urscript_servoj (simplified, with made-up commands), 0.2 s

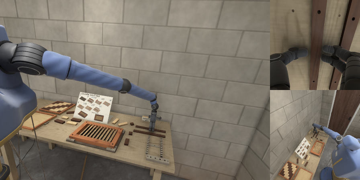R joints 53 63 -92 18 -64 26 -108, 470 -1074 6, -6 2 -100, -93 35 6, 37, tips 0 -30 159, 15 29 160, -15 29 160. Torso joints 923. Base. Camera -637 -641 790, 94 -18 -29, -16 -98 9
servoj([0.9173, 1.1003, -1.6056, 0.3174, -1.1166, 0.4500, -1.8913])
rq_move(194)
set_thumb([0.000, -0.030, 0.159])
set_index([0.015, 0.029, 0.160])
set_middle([-0.015, 0.029, 0.160])
set_torso([0.923])
set_base([0.000, 0.000, 0.0000])

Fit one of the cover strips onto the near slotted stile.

servoj([0.9183, 1.1009, -1.6035, 0.3224, -1.1186, 0.4442, -1.8900])
rq_move(193)
set_thumb([0.000, -0.031, 0.159])
set_base([0.000, 0.000, 0.0002])
